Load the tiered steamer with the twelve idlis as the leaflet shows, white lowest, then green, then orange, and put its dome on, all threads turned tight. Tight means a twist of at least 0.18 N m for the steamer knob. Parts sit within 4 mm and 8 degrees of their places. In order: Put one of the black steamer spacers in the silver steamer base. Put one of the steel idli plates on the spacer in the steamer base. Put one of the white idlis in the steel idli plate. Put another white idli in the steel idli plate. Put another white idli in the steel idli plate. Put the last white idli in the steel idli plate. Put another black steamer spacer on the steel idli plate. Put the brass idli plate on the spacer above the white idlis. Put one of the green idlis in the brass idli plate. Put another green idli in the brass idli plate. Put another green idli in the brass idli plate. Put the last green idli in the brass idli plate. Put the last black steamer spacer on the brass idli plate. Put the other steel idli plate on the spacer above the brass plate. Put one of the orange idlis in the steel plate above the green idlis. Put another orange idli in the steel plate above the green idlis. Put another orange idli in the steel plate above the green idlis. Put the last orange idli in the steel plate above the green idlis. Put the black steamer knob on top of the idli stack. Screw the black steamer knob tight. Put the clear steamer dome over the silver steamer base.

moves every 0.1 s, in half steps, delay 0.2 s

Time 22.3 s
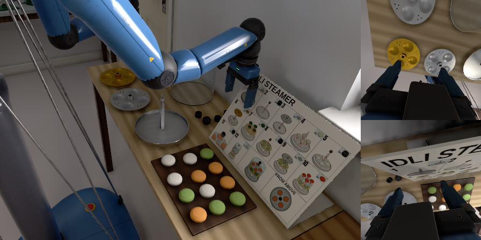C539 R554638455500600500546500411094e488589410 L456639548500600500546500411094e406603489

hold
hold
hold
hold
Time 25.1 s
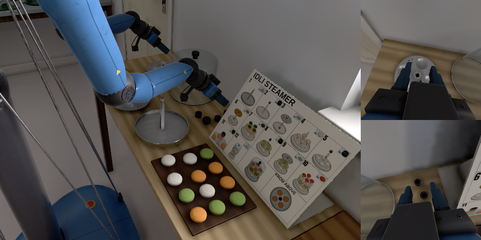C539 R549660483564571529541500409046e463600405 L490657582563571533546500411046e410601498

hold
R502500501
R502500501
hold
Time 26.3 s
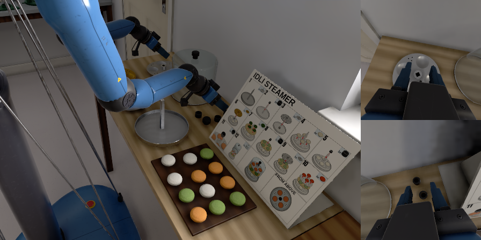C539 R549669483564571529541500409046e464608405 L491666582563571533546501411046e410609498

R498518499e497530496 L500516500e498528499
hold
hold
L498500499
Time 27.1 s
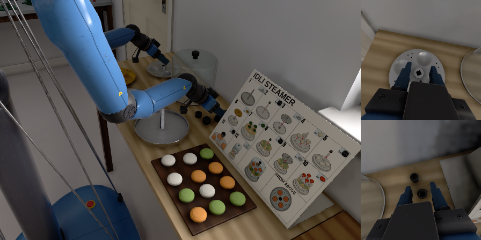C539 R549675483564571529541500409046e463614405 L491672582563571533546501411046e410615497

R499536502
R499534502
R498522499500498500500
R498508499
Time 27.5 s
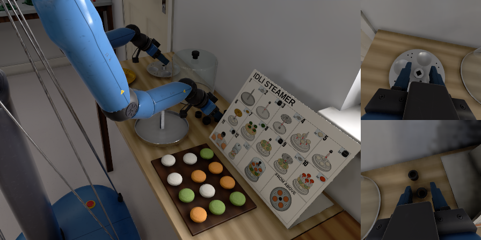C539 R549681483564571529541500409046e465613407 L491672582563571533546501411046e410615498

hold
R500498500500500500472
hold
hold
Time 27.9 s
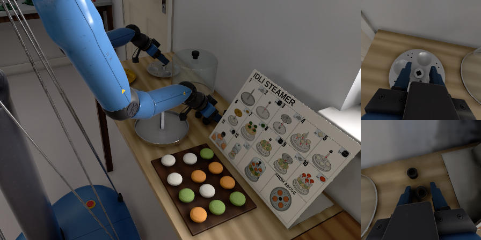C539 R549683483564571530542500409046e465613407 L491672582563571533546501411046e410615498

hold
R500500500
hold
hold
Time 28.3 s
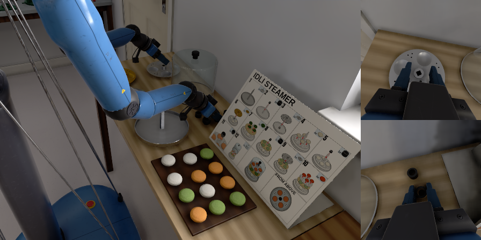C539 R549683483564571530542500409027e465613407 L491672582563571533546501411046e410615498

R498484499
R496460498
R485438490500496500500
R469424481500494500500
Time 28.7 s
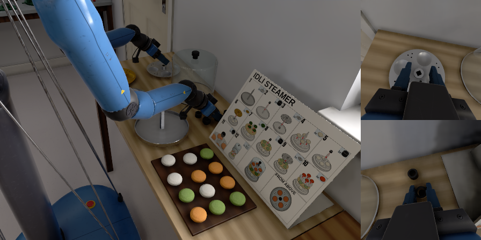C539 R549680483564571530542500409027e465613407 L491672582563571533546501411046e410615498

R460416474501490498500
R452418470501488498500
R449422468500488500500
R448422470500488500500
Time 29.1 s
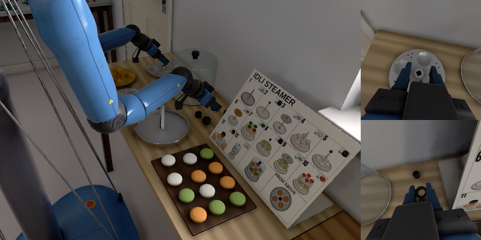C539 R541661478562570534548500412027e455617395 L491672582563571533546501411046e410615498

R443424470500488500500
R438426472500488500500
R430434475500486500500
R422444477500484500500
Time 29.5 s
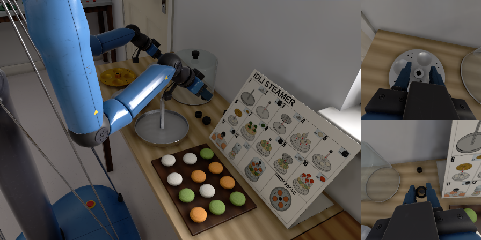C539 R528645471559570540556500417027e447618384 L491672582563571533546501411046e410615498

R412460484500484500500
R403476493500484500500
R402494499500484500500
R406508501500484500500
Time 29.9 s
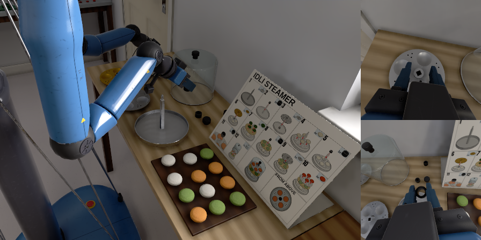C539 R512636467554570546564500424027e442618376 L491672582563571533546501411046e410615498

R428520501499486502500
R457528501499490502500
R479522501
R493510501
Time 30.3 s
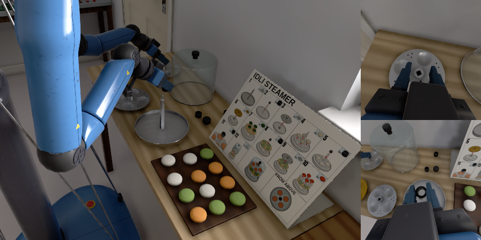C539 R494639467549571551573500431027e439616364 L491672582563571533546501411046e410615498

hold
hold
hold
hold
hold
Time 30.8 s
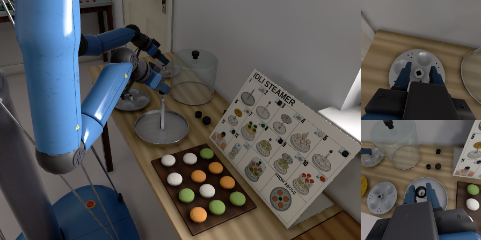C539 R493640467548571552573500432027e439616363 L491672582563571533546501411046e410615498

hold
R498498499
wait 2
R499512502
R499526502
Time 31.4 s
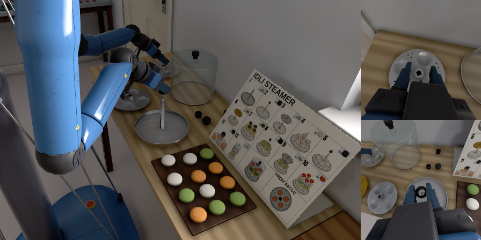C539 R493640467548571552573500432027e439616363 L491672582563571533546501411046e410615498

R500534500
R500536500
R500538500
R500542500
